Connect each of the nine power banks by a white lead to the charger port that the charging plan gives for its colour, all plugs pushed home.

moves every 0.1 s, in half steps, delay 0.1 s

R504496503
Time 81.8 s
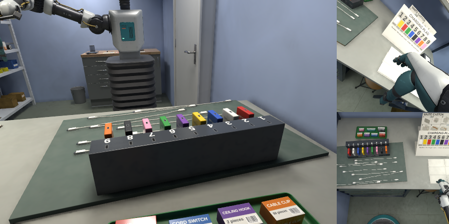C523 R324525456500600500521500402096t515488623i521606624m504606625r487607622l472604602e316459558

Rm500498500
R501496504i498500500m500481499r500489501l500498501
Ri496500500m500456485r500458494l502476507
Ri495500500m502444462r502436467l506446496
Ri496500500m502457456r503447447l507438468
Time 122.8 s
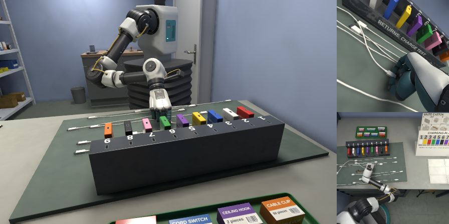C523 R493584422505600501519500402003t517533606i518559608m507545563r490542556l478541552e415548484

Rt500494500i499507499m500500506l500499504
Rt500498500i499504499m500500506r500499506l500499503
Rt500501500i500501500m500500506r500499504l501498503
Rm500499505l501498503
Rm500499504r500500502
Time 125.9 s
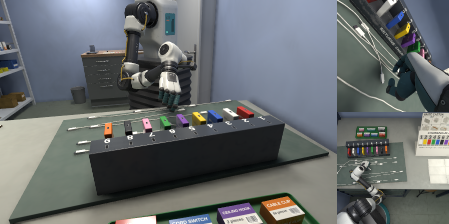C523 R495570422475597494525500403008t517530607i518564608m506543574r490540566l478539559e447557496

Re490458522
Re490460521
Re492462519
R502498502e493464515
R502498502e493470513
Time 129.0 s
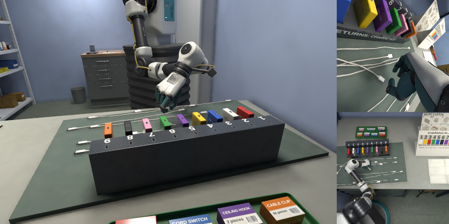C523 R495569420479597514443499418008t517530607i518564608m506543574r490540566l478539559e469542494

hold
R499496504
hold
hold
R500496502
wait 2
R500502502503500505500
R500508502508500512500
R502514502513498519500
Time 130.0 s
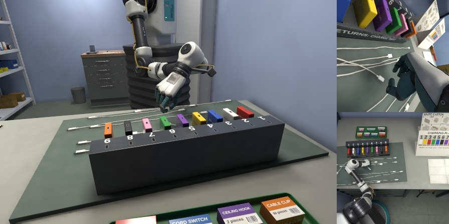C523 R494570421477596516443500418008t517530607i518564608m506543574r490540566l478539559e470541493

R504518501516498523500
R504520501518498526500
R502524500519498528500
R502526500519498528500
R502526500517498528500
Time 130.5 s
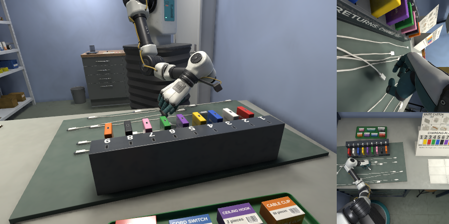C523 R494575421457585529444500417008t517530607i518564608m506543574r490540566l478539559e480538490

R502526502514498521500
R500524502510498514500
R499520504
R499516504
R499510504
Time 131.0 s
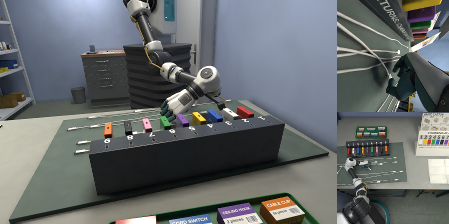C523 R494582421445575536445500416008t517530607i518564608m506543574r490540566l478539559e486535488

R500506502500500500500
hold
hold
hold
Rt500505500i500494500
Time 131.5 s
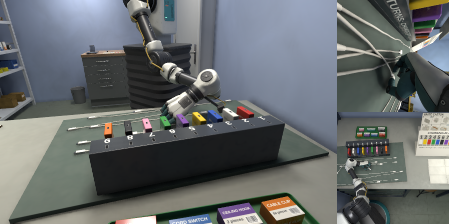C523 R494583421445575536445500416008t517530607i518564608m506543574r490540566l478539559e486535488

hold
hold
Ri501494500
Rt501498499i501497498m500501500
Rt501501498i501495497m500500498r500500498l501500499
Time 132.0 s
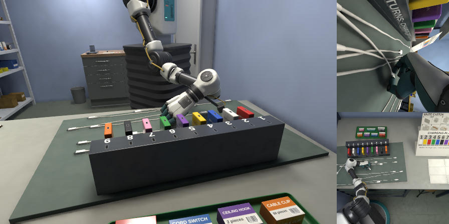C523 R494583421445575536445500416001t517534607i518559609m506543574r490540566l478539559e486534488

Rt501505496i501493495m500500497r500500497l501500497
Rt500505497i500497498m500500497
Rt500503499i500498500m500500497r500500497
Rm500500497r500500497l500500498
Rm500500497l500500498
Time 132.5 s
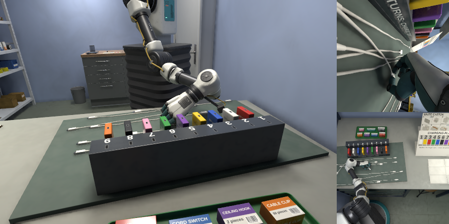C523 R494583421445575536445501416001t518534606i518557608m506543571r490540562l479539556e486535488

Ri501497499m500500497r500500497l500501498
hold
Rm500500497r500501498l500501499
Rt500504498i500496498m500501498l500501499
hold
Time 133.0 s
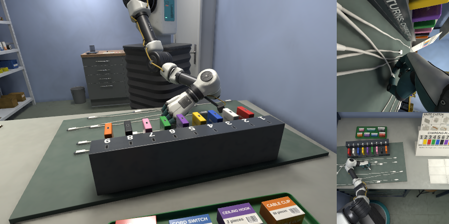C523 R494583421445575536445500416001t518534606i519557608m506543566r491540559l479540554e486535488

Rt500503499r499502499
R500492502
R500490502
R500488502
hold
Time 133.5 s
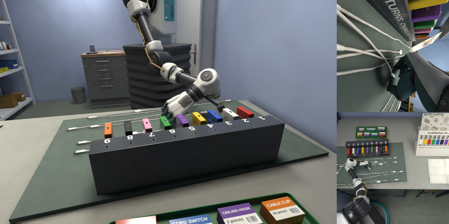C523 R494583421445575536445501416001t517534606i518557608m506544565r490542558l478541553e486535488

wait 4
Rm500500501r500499501
Ri500497499l500500501
Rt500502499m500500502r500499502
Rl501499501
hold
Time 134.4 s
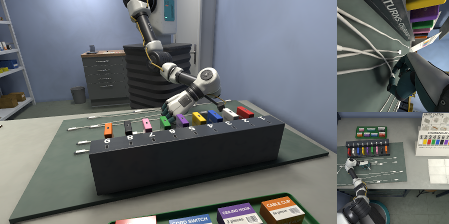C523 R494582421445575536445501416001t517534606i518557608m506544567r490541559l478541554e486535488

hold
Rt501503499i501496498
Rm500500499r500501499
Rl500501499
hold
Rm500500499r500500499
hold
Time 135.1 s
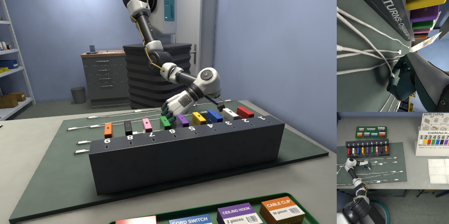C523 R494582421445575536445501416001t518534606i519557608m506544566r490542559l478541553e486535488

hold
Rt500502499i500498499
Rt500500499i500499500
Rt500499500i500501500
hold
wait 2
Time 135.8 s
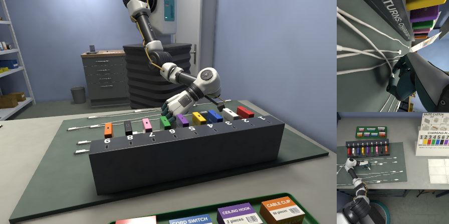C523 R494582421445575536445501416003t518533606i519558608m506544566r490542559l478541553e486535488

hold
Rt500501500i500498499m500499509r500499507l500498506
Rt500504499i500496498m500499507r500499506l501498505
Rt500504498m500500502r500500502l501499502
Rt500504498m500500497r500500497l501501498
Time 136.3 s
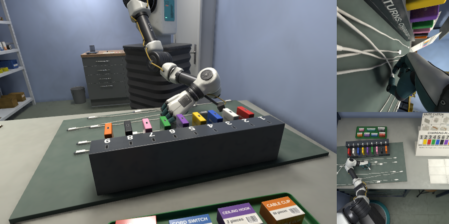C523 R494582421445575536445501416001t518534606i518557608m506543572r490541564l479539558e486535488

Ri501496498r500500497l501500497
Rm500500497r500500497l500500498
Rl500500498
Rm500501498r500501498
hold
R499500504m500501498r500501499l500501499
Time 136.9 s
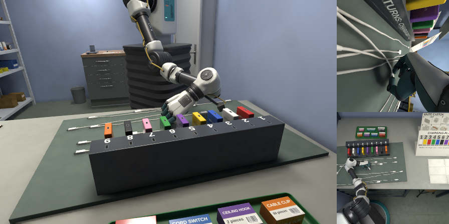C523 R494582421445575536445501416001t518534606i519557608m506544567r490541559l479540554e486535488

R499502504
R499502504
R500500502t500502499i500498499
Rt501500500i500499500m500500501l500499500
Rt500498500i500502500
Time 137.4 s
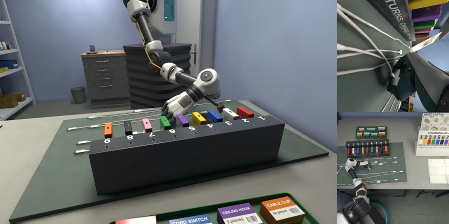C523 R494583421445575536445501416002t518534606i518557608m506544565r490542559l478541553e486535488

Rt500496501i500503500
hold
Rt500498500i500503500r500500501l500500501
Rt500501500m500499504r500500502l501499502
Rm500499505r500500503l501499503
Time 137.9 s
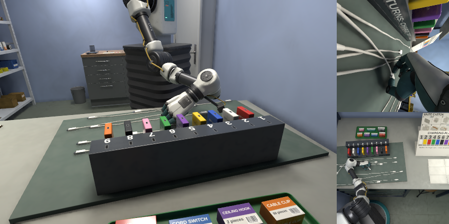C523 R494583421445575536445501416007t518530607i519561608m506544567r490542559l478540554e486535488

Rm500500506r499501503l501499503
Rm500500504r499500503
Ri499500500m500500503r500500502l500500502
Rt500505500i500495500m500500502r500498504l500500503
hold
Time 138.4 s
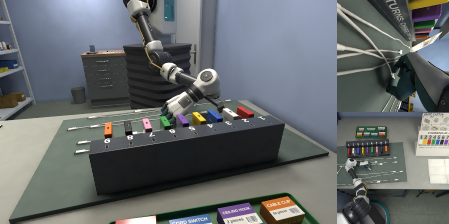C523 R494583421445575536445501416005t518532607i518561608m506543574r490542564l479539558e486535488

Ri501495500
Rt500499499i500499499
Rt500502497i500496497m500500499r500500499l500501499
Rt501505496i501494496m500500497r500500497l501500497
Rt501507496i502493496
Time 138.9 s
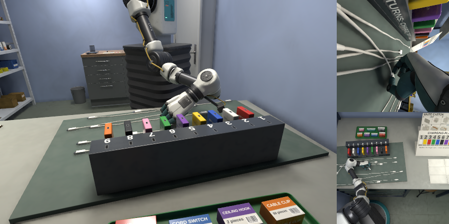C523 R494583421445575536445501416001t518534606i518558607m507544573r490540565l478539559e486535488

Rt501507497i501493497m500500497r500500497l501501497
Rm500500497r500500497l501501497
Rt501508497m500500497
Rm500500497r500500497l500500498
hold
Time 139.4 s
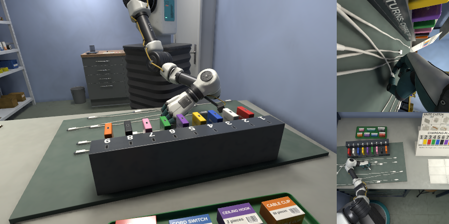C523 R494583421445575536445501416001t518534606i518557608m507544568r490540561l479540555e486535488

Rm500500497r500501497l500500498
hold
hold
R500492502m500500497r500501498l500501499
R500488502
R500486502
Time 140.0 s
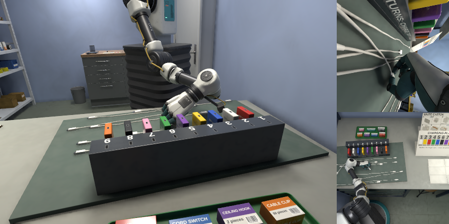C523 R494583421445575536445501416001t518535606i518557608m507544564r490541557l478540552e486535488

Rm500501499r500501499l500501499
hold
hold
Rt501510495i502491495m500500501
Rt502517490i504484490r500500501l501500501
Rt503523485i505479485
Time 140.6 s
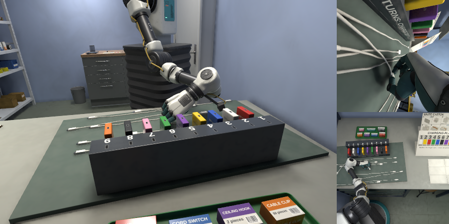C523 R494582421445575536445501416001t518535606i519557608m507545563r490542556l478541551e486535488

Rt503523484r500501500
Rt503524484i505478485l500500499
Ri505478484m500500499
Rr499500499
R500484502
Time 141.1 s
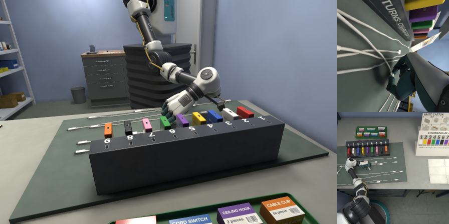C523 R494582421445575536445501416001t519535607i519557608m507545563r490543557l478541551e486535488

R500464500498500498500
R502458490496498487500
R502468476495496475500
R507478465493492462500
R512480459492490456500
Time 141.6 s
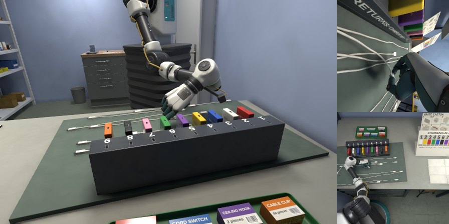C523 R495576417454582533447505415001t519535607i519557608m507545563r489543556l478541551e481536486

R520474459490488453500
R527468464490486453500
R534462470488482453500
R537454476488480455500
R542448483490480455500
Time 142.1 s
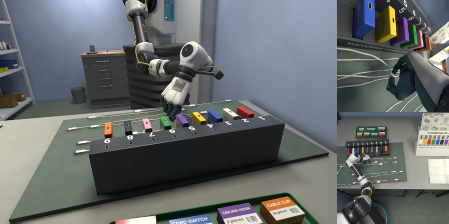C523 R502570407487597522463515408001t519535607i519557608m507545563r489543556l478541551e469536482

R547440490490478455500
R551434499490474457500
R553428510491472460500
R554430516493470460500
R554434518495468462500
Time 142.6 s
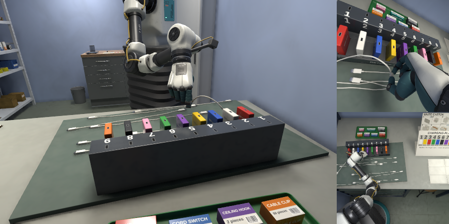C523 R516554406519597514490516402001t519535607i519557608m507545563r489543556l478541551e458535479

R553450512495466462500
R551468497497466463500
R546484480499468461500t502525482
R540492463499470459500
R528492446498478455500
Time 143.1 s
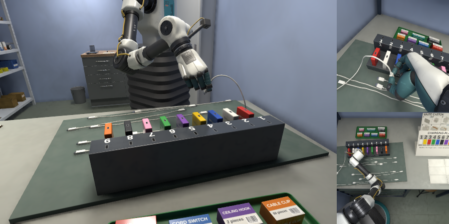C523 R529545405544587521523511403001t519535607i519557608m507545563r489543556l478541551e448529472

R515486432495486452500
R502488433494494458500
R496502446494500468500
R496516465497502481500
R499522482
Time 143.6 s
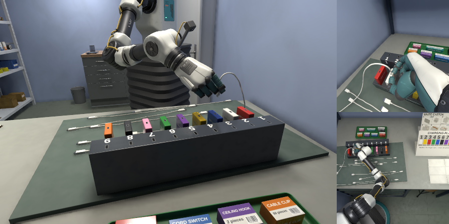C523 R533544391568569523534498406001t518535607i519557608m507545563r489543556l478541551e443524467

R501516492
hold
hold
hold
R514500501498502498500
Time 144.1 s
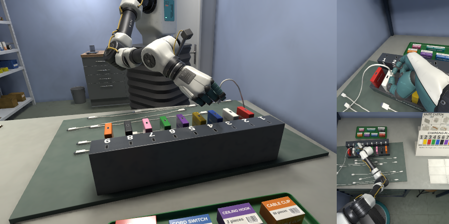C523 R533547389570568523533498406001t518535607i519557608m507545563r489543556l478541551e444524467

R529504499499502496500
R542508496499502496500
R545512496499502496500
R531512498
R512512500
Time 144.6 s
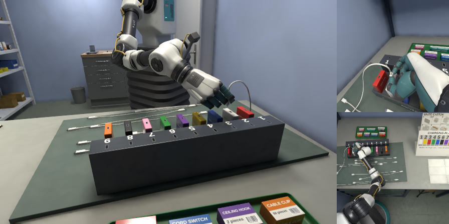C523 R541550387572566521532496405001t518535607i519557608m507545563r489543556l478541551e455527468

R500508502500500500500
R499504504
hold
hold
hold
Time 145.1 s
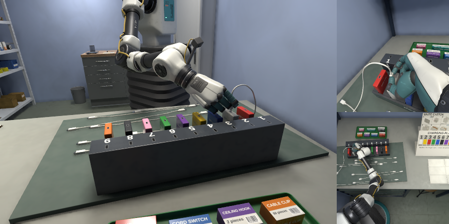C523 R542552387572566521532496405001t518535607i519557608m507545563r489543556l478541551e455527469

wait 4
R499496506
R501496506
hold
hold
R499498504
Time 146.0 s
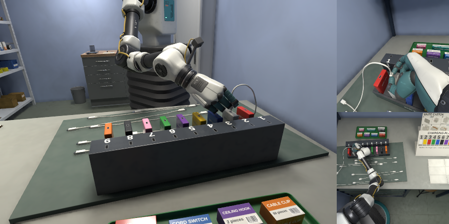C523 R542552388572566521532496405001t518535607i519557608m507545563r489543556l478541551e455527469

R499500504
R499502504
hold
R499500504
R500500502
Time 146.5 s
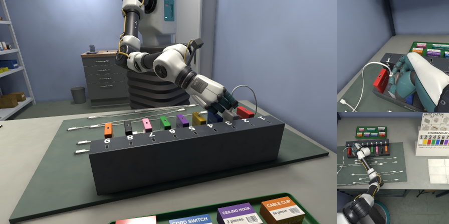C523 R542553388572566521532496405001t518535607i519557608m507545563r489543556l478541551e455527469

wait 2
R501498504
R501500504
R501502504
hold
R500504502
hold
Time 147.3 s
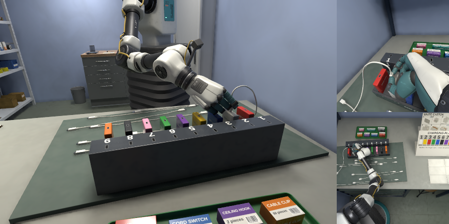C523 R542553388572566521532496405001t519535607i519557608m507545563r489543556l478541551e456527469

hold
hold
R502498502
hold
hold
R501496504
